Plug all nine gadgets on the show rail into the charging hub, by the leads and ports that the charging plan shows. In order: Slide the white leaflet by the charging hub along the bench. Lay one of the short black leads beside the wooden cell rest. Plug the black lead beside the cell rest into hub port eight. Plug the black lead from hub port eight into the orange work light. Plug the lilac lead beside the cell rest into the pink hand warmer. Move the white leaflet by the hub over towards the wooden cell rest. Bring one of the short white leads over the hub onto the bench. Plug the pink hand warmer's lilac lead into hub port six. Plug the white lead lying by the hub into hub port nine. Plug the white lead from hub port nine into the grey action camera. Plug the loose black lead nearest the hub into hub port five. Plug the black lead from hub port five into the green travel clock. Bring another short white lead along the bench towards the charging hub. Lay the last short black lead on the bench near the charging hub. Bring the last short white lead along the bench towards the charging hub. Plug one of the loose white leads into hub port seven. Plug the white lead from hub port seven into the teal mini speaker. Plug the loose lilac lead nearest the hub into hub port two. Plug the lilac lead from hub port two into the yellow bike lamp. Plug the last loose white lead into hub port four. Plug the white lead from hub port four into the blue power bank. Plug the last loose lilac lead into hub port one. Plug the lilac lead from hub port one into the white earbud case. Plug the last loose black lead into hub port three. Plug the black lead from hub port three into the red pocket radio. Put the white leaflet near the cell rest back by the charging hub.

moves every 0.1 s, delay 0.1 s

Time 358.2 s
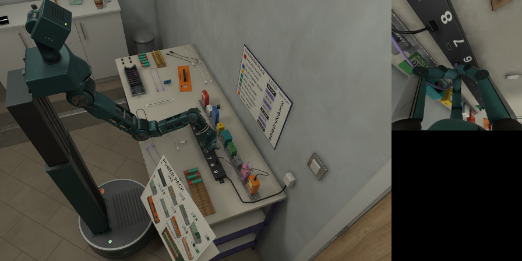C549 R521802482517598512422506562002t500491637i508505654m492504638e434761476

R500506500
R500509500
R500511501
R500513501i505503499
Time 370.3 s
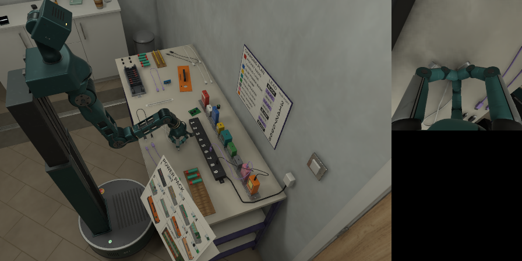C549 R477815495499599483412491453000t500496636i507504636m492505634e401776475

R500479500i480488480
R501485500
R501492500m517490483
R500496500t500515487i481489481m516491484
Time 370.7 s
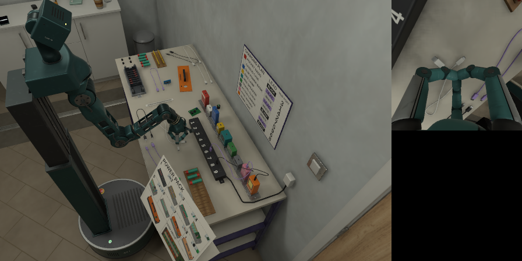C549 R477808495500599483412491452000t500496636i507504636m492505635e404775476

Rt500511490i485491486m512493488
R500500500t500507494i490494491m507496493
Rt500503497i495497496m502499497
Rt500499499i500500499m497502500
Ri501500499
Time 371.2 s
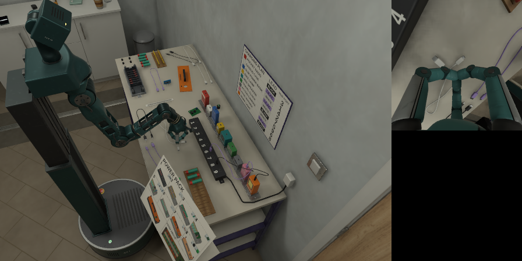C549 R477807495499599483412491453000t500495636i507504635m492505634e404775476

R500501502t500498499i502501499
R499502506t500493500i505503500m497502501
R500501506t500488501i507504502m496502502
R500501503i507504502
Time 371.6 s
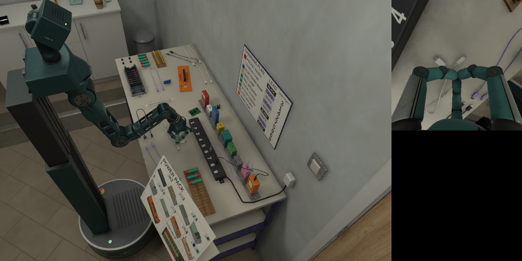C549 R477807496499599483412491453005t500492635i510506635m489507635e404775476

R500500501i504502501
hold
Rt500501500
Rt500501500i499500500
hold
